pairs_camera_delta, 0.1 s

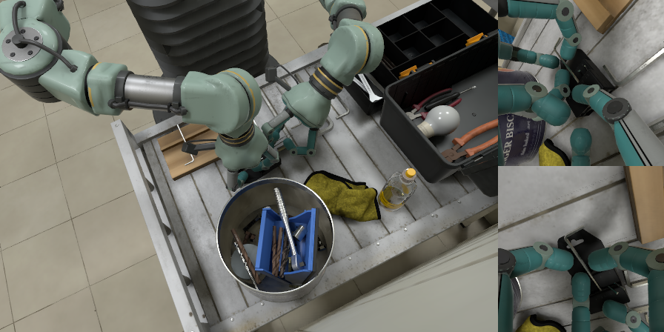R -2 8 696, 12 43 90, 43 -84 34, 17, tips 0 -17 133, 14 8 132, -14 8 132. L 43 -37 689, -58 68 44, -22 -65 73, 10, tips 0 -2 147, 16 -10 109, -16 -9 108. Base. Camera 643, -12 -43 -90

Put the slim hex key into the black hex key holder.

R: position x=-1 y=-2 z=-5 rotation rx=+0.1 ry=+0.0 rz=+0.0 grip=+1 thumb thumb_x=+0 thumb_y=+0 thumb_z=+1 index index_x=+0 index_y=+0 index_z=+0 middle middle_x=-1 middle_y=+0 middle_z=+0 | L: position x=+0 y=+5 z=+12 rotation rx=+1.2 ry=+0.3 rz=-0.4 grip=+12 thumb thumb_x=+0 thumb_y=+21 thumb_z=+8 index index_x=+0 index_y=-1 index_z=+0 middle middle_x=+0 middle_y=+0 middle_z=+0 | base forward=+0 left=+0 turn_left=+0.0
